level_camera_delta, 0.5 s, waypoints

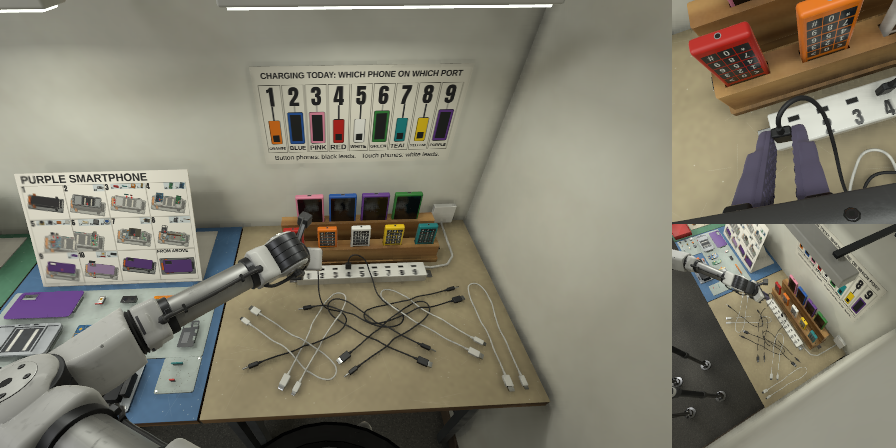R -84 615 504, 2 81 58, 100 0 -4, 15. Base. Head -3 44. Camera 723, 0 69 72, 100 0 0

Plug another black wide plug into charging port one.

R508540526513490500485 B500499500
